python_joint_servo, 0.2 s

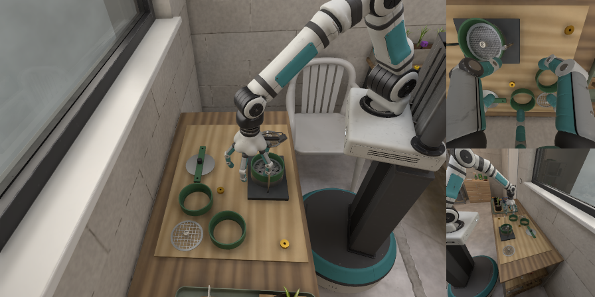R joints -42 26 101 0 53 -10, 456 360 228, -1 -1 -100, 62 79 -1, 108, tips 0 -63 147, 58 -19 147, 36 50 147, -36 50 147, -58 -19 147. Torso joints 728. Base. Camera 299 939 903, 28 -65 -70, -94 -33 -6
arm.servo_j([-0.737, 0.453, 1.768, -0.001, 0.928, -0.170])
arm.gripper.move(0.108)
arm.move_thumb(0.000, -0.063, 0.147)
arm.move_index(0.058, -0.019, 0.147)
arm.move_middle(0.036, 0.050, 0.147)
arm.move_ring(-0.036, 0.050, 0.147)
arm.move_little(-0.058, -0.019, 0.147)
torso.move(0.728)
base.move(0.000, 0.000, 0.000)

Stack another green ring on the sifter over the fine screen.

arm.servo_j([-0.783, 0.563, 1.598, 0.003, 0.981, -0.126])
arm.gripper.move(0.129)
arm.move_thumb(0.000, -0.074, 0.147)
arm.move_index(0.070, -0.022, 0.147)
arm.move_middle(0.043, 0.059, 0.147)
arm.move_ring(-0.043, 0.059, 0.147)
arm.move_little(-0.069, -0.023, 0.147)
